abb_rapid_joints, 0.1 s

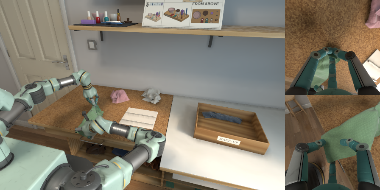R joints 72 25 -83 117 -148 59 -41, 482 102 23, 35 72 -60, 64 -65 -40, 44, tips 0 -29 146, 27 16 146, -26 15 146. L joints 98 16 -98 49 -113 93 -19, 708 154 68, 23 -6 -97, 89 -40 24, 0, tips 0 6 147, 6 -3 148, -9 -6 149. Torso joints 218. Base. Camera -141 -421 666, 85 22 -47, 25 -97 1
T_ROB_R: MoveAbsJ [72.3,25.1,-82.8,117.5,-148.0,59.0,-40.7], vmax, fine, tool0;
T_ROB_R: g_MoveTo 44.4;
T_ROB_R: Set_thumb [0.0,-29.1,146.5];
T_ROB_R: Set_index [26.6,15.8,146.3];
T_ROB_R: Set_middle [-26.4,15.4,146.5];
T_ROB_L: MoveAbsJ [98.3,16.3,-97.8,48.8,-112.6,92.7,-18.9], vmax, fine, tool0;
T_ROB_L: g_MoveTo 0.0;
T_ROB_L: Set_thumb [0.0,5.8,147.3];
T_ROB_L: Set_index [6.0,-2.9,147.6];
T_ROB_L: Set_middle [-9.5,-6.0,148.7];
Set_torso [217.8];
Set_base [0.0,0.0,0.0];

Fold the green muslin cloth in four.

T_ROB_R: MoveAbsJ [72.6,25.0,-82.9,118.2,-148.9,60.6,-39.6], vmax, fine, tool0;
T_ROB_R: g_MoveTo 34.6;
T_ROB_R: Set_thumb [0.0,-24.2,146.5];
T_ROB_R: Set_index [21.7,12.9,146.2];
T_ROB_R: Set_middle [-22.4,12.9,146.5];
T_ROB_L: g_MoveTo 4.7;
T_ROB_L: Set_thumb [0.0,-8.0,139.7];
T_ROB_L: Set_index [-10.2,5.6,136.6];
T_ROB_L: Set_middle [9.9,6.1,136.2];
Set_base [-0.1,0.0,0.0];
